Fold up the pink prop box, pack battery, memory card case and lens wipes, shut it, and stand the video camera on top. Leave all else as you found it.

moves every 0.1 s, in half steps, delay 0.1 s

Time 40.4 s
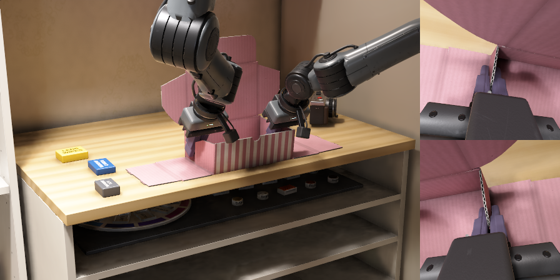C517 R536629656471580552587500549007e628546603 L489627634473584547586500550006e491545527

hold
L506508493497500497521
R503502497 L503504497
L500498500
L503490497
L506474489
L513448470
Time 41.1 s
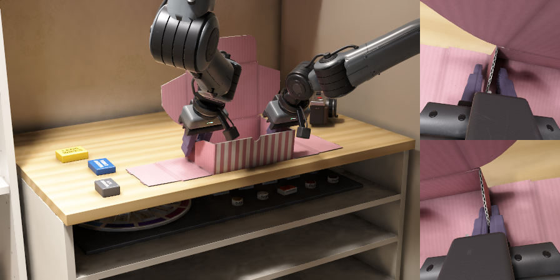C517 R536629656471580552587500549007e628546603 L489626634474585546586499550028e491545527

L512426454497500497472
L489426446494502489500
L459438446494504480500
L431462450493504478500
L417484457492504480500e542504476
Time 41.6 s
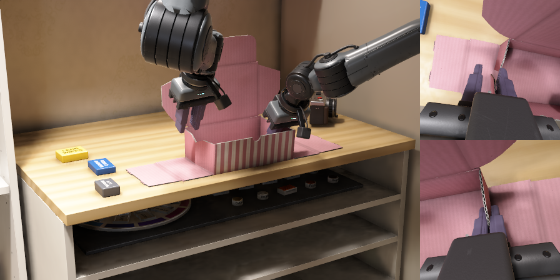C517 R536629656471580552587500549007e628546603 L485608621483589543587493549018e489541510

L411504460492502480500e535510510
L409522457491502477500e515512536
L421546458491504476500
L433566461491504476500
L452570467494504482500
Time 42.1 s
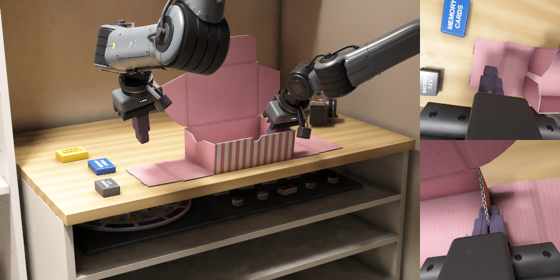C517 R536629656471580552587500549007e628546603 L462615609504593537585478548000e494543513

L468560477
L483540486
L493516494
hold
hold
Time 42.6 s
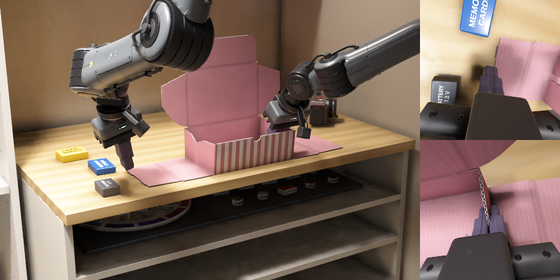C517 R536629656471580552587500549007e628546603 L455626605509593535584474547000e488543517

R502502500499500506500 L502516498
R502500500495500511500 L505532497
R504500501495500511500 L507530497
R504500501495500511500 L508518502
L513508507
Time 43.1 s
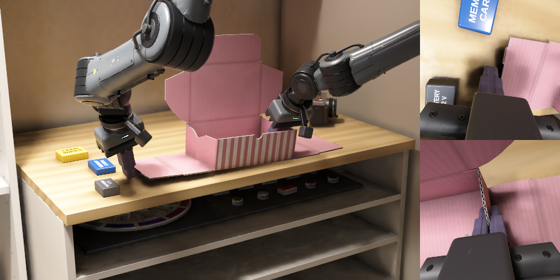C517 R537629656466580549587507549007e631545602 L456631605509593535584474547000e488543518

R500502500499500504500 L518502510
R500502500 L513500507
R500502500502500500500 L505498503
R498502500503500497500 L504492501
R498502500506500493500 L508484502
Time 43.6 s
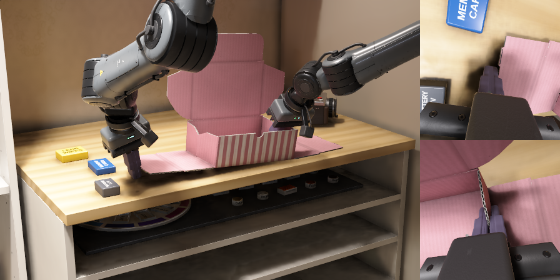C517 R537629656465580549587509548007e632545602 L459631607509593535584474547000e490543518

R498504500506500489500 L511476505
R498506500508500490500 L512468509
R498506500506500493500 L517456514506498501500
L522444521509496504500
L531440525511496506500
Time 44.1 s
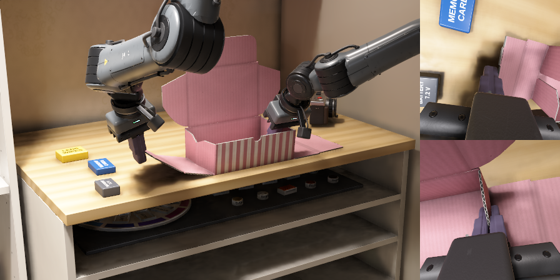C517 R536629656470580552587501549007e629545602 L463622609508593537584474547000e492544516

L538438533511498506500
L547444537511498505500
L552452542513496507500
L558460543513496507500
L560468544513496507500
